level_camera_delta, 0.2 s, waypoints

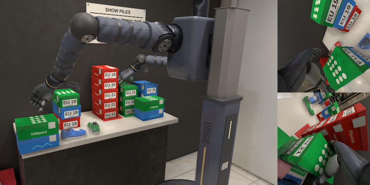R -86 329 1519, -14 91 39, -85 9 -52, 96, tips 14 -22 118, 21 117 116, 5 115 120, -12 113 118, -27 107 101. L -458 333 991, -43 83 -35, 51 -10 -86, 96, tips 15 25 116, 21 -119 116, 4 -119 118, -12 -120 114, -28 -116 93. Base. Camera 508, 1 23 97, 100 -4 0

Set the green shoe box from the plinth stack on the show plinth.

R500500500t498497498i500502500m499504497r500507495l499508494 L500501499500500500500t500500500i500500499m500499500r500501501l500500500
